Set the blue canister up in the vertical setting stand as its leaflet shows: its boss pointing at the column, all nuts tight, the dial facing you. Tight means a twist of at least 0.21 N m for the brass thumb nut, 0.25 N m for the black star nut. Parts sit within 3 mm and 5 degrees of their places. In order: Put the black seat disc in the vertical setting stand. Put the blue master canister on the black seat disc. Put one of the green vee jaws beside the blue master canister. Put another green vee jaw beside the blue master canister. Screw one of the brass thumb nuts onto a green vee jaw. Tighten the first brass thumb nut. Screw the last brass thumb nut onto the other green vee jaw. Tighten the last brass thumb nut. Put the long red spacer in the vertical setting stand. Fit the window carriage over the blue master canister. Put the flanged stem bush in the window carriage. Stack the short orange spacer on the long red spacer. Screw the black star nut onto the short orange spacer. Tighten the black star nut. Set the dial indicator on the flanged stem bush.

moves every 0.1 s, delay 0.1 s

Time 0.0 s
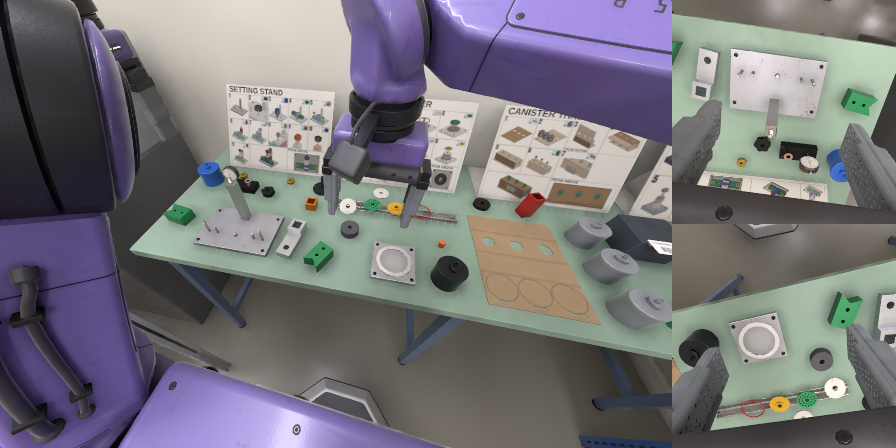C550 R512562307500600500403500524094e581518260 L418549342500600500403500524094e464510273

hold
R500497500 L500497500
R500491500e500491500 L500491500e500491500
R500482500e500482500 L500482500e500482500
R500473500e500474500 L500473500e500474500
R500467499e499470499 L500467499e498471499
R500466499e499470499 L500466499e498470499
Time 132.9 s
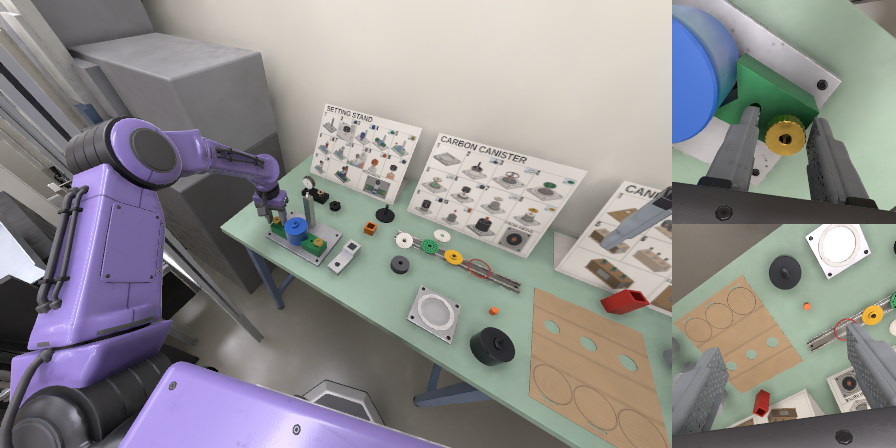C550 R599562283500600500441500581094e627545214 L449650380500600500401500517039e432544315

L500499500500426499500
L500500500500426499500
L500500500500426499500
L499500500500430500500
L500500500500439500500e518500499
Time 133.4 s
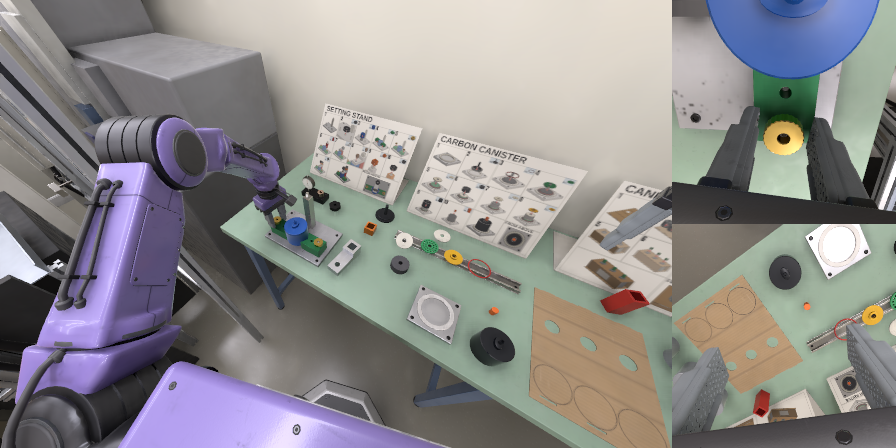C550 R599562283500600500441500581094e627545214 L449649380500600500444501417039e443542314

L500500500500455500500
L500500500500473500500
hold
hold
hold
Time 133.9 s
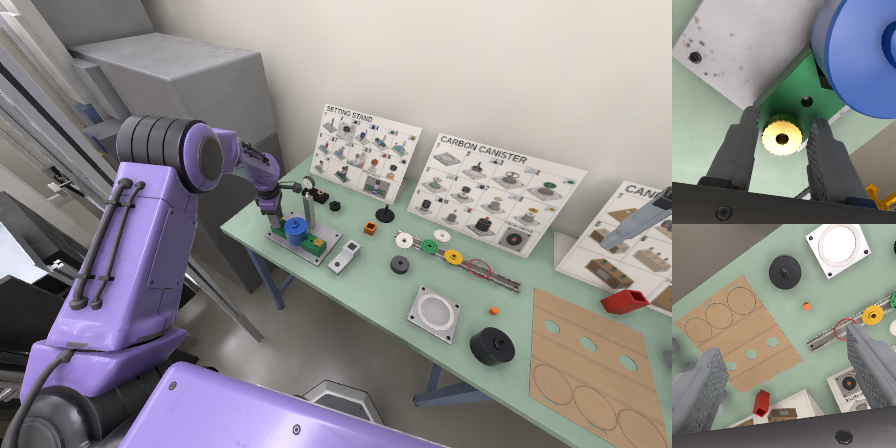C550 R599562283500600500441500581094e627545214 L449650380500600500500500400039e448542314

hold
L500499500500500500480
hold
hold
hold
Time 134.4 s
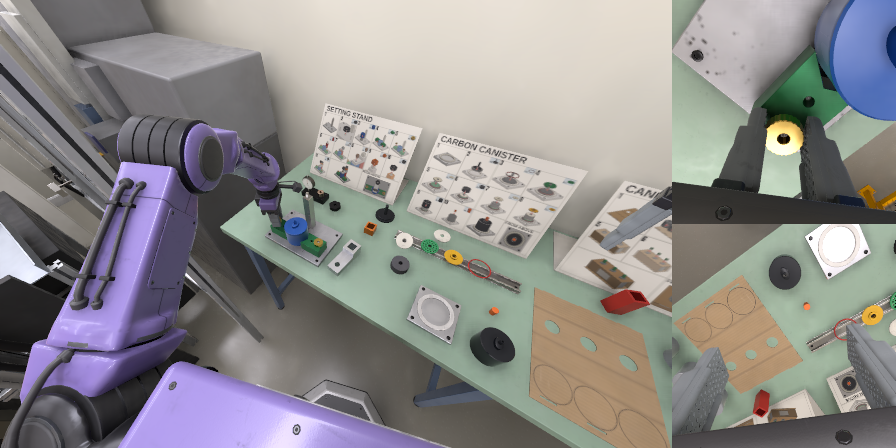C550 R599562283500600500441500581094e627545214 L449649380500600501501501400029e449542314

L500500499500503500500
L500500499500514500500
L500500499500529500500
L500500499500547500500
L500500499500561500500
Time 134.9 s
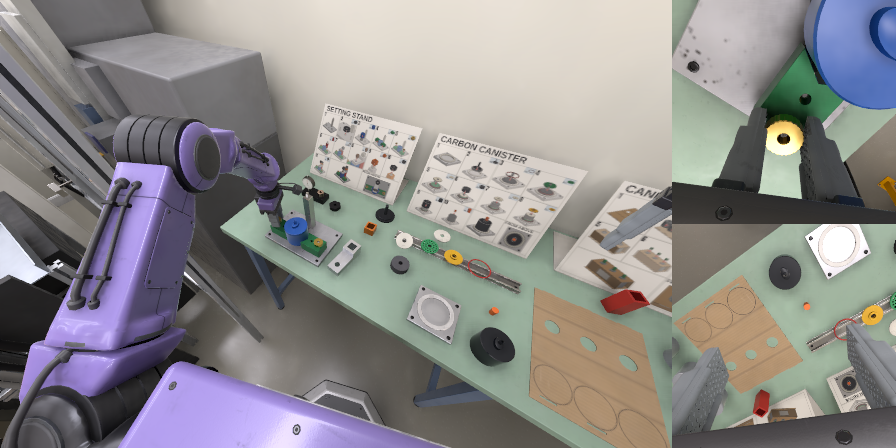C550 R599562283500600500441500581094e627545214 L449650380500600501483501401029e447542314

L500500499500569500500
L500500500500573500500
L500499500500574501500
L500499500500575501500
L500499500500575501500
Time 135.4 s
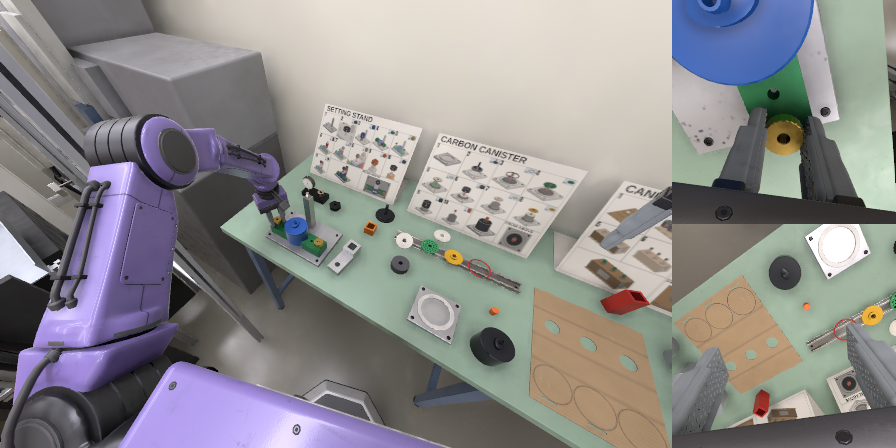C550 R599562283500600500441500581094e627545214 L449650380500600500409500458029e439542315

L500499500500575500500e471508500
L500499500500575500500
L501499500501575500500
L501499500501575500500
L501499500501575500500
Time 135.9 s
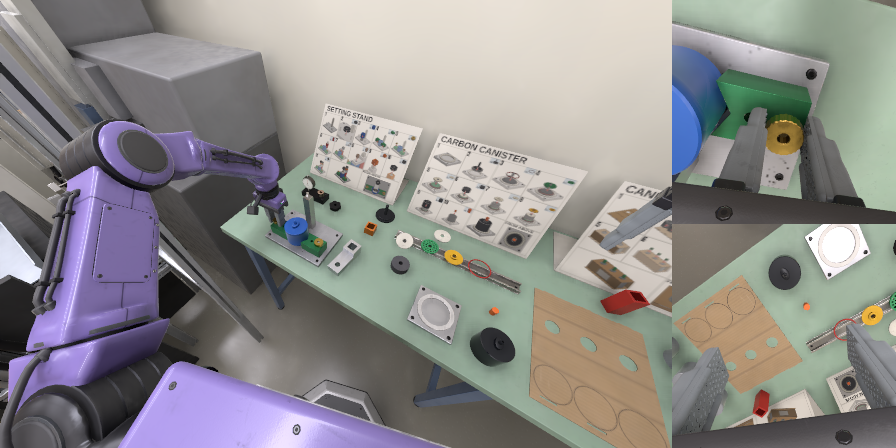C550 R599562283500600500441500581094e627546214 L449650380500600500418500557029e428545315

L502499500501575500500e476514499
L502499500501575500500
L502499500501575500500
L502499499501574500500
L502499499501574500500
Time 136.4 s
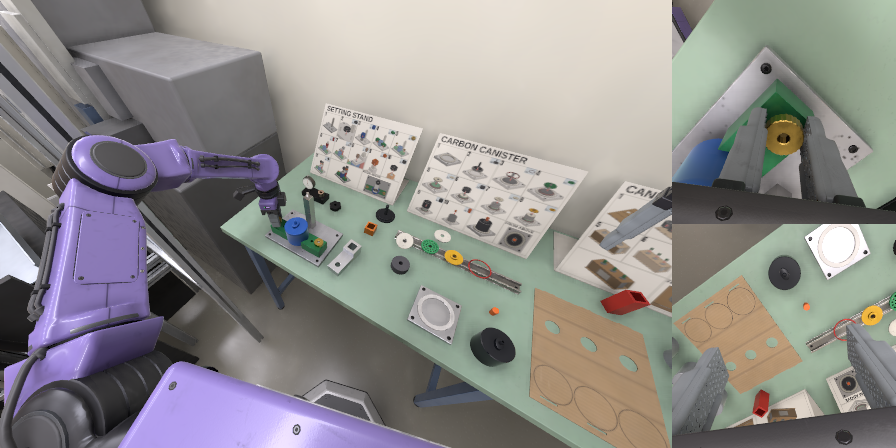C550 R599562283500600500441500581094e628546214 L449650380500600500508500600029e419551314

L502499499501575500500e482516498
L502499498501575500500
L502499498500575500500
L502499498500575500500
L502499498500575500500
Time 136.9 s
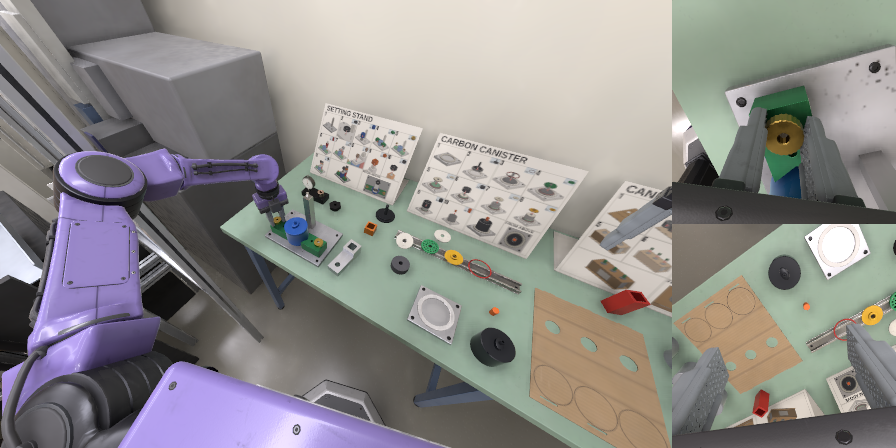C550 R599562283500600500441500581094e627545214 L449650380500600500590500544029e413557314

L501499498500575500500e488516498
L501499498500573500500
L501499498500566500500
L500499498500554500500
L500499498500536500500
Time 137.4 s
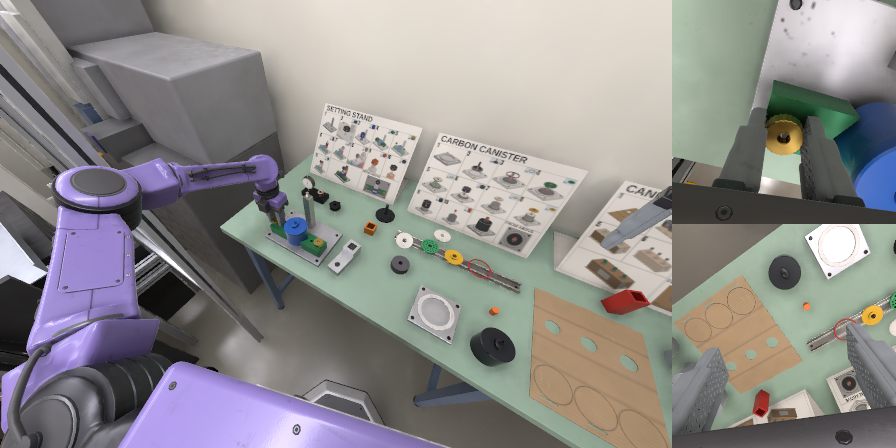C550 R599562283500600500441500581094e627545214 L449650380500600501586500449029e409562313

hold
hold
hold
hold
L500499498500500500500
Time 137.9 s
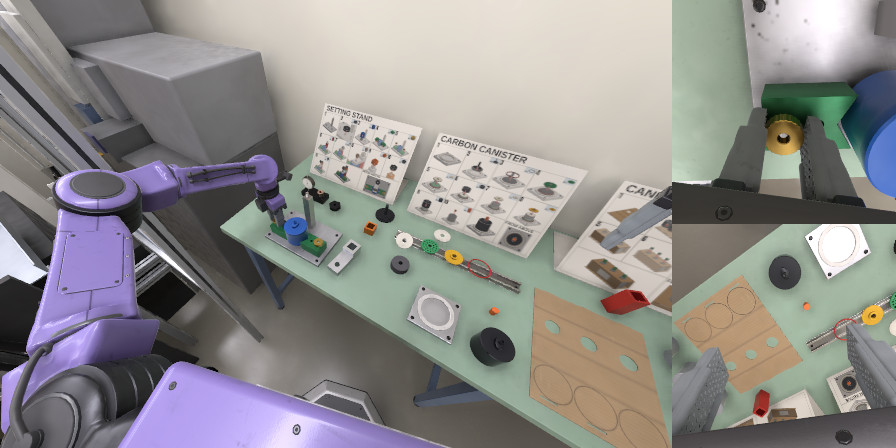C550 R599562283500600500441500581094e627545214 L449650380500600501571500430029e408564313

hold
L500499498500500500510
hold
hold
hold
L500500500500492500500
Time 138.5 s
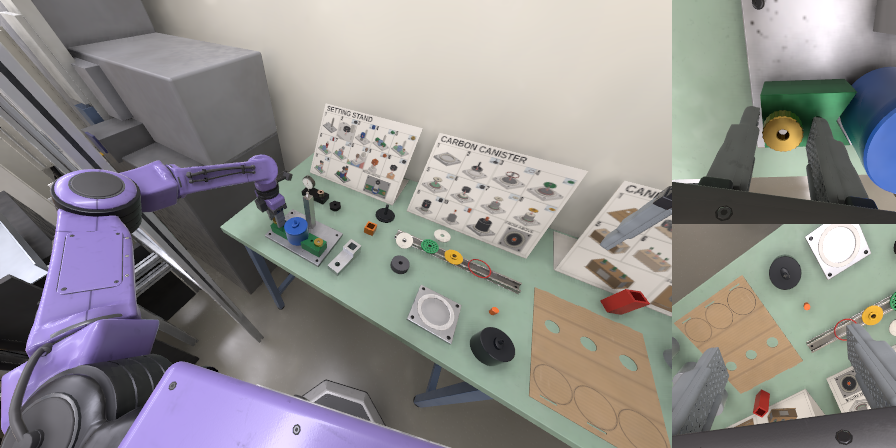C550 R599562283500600500441500581094e627545214 L449649380500600501571500430039e408564313

L500500500500479500500
L500500500500462500500e503496501
L500500499499445500500
L500500500500434500500
L500499500500428500500
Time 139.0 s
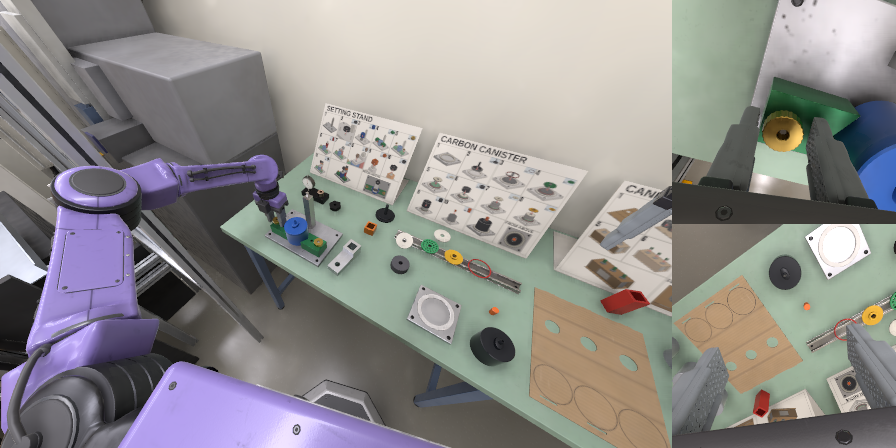C550 R599562283500600500441500581094e627545214 L449649380500600500594500466039e408562313

L500500500500426500500
L500499500500425499500e510487502
L500499500500425499500
L500500500500425500500
L500500500500425500500
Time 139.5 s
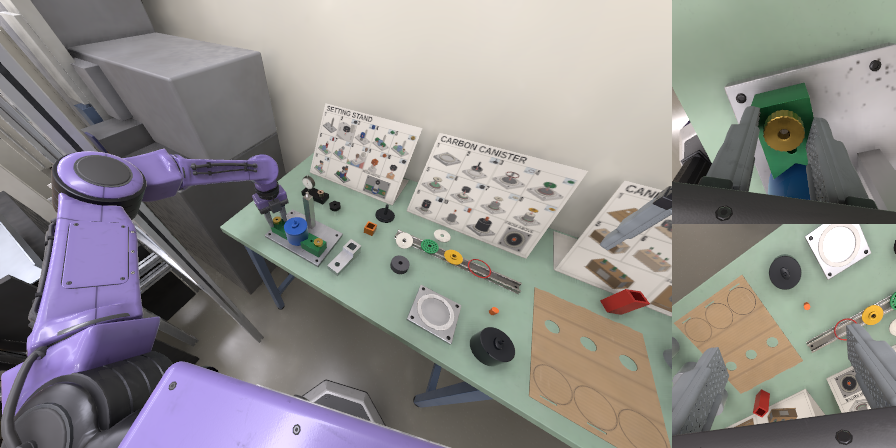C550 R599562283500600500441500581094e627545214 L449649380500600501578499563039e412557314

L500500500499425500500e515486501
L500499500500425500500
L500499500500425500500
L500499500500426500500
L500500500500426499500
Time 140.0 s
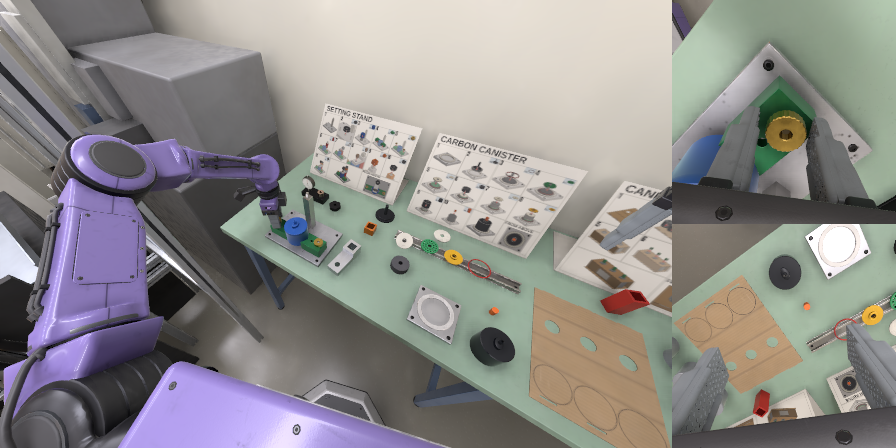C550 R599562283500600500441500581094e627545214 L449650380500600500485500599039e419551314

L500499500500425499500
L499500500500425499500e521488500
L499499500500425500500
L500500500499425500500
L500499500499425500500
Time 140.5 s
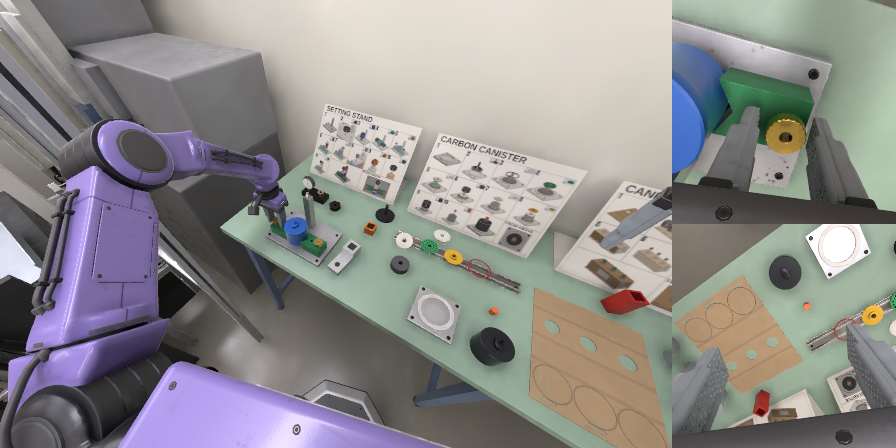C550 R599562283500600500441500581094e627545214 L449650380500600501407500537039e428545315

L500499501500425499500
L500499501500426500500e524494499
L500500500500426500500
L500500500500426500500
L500500500500425500500
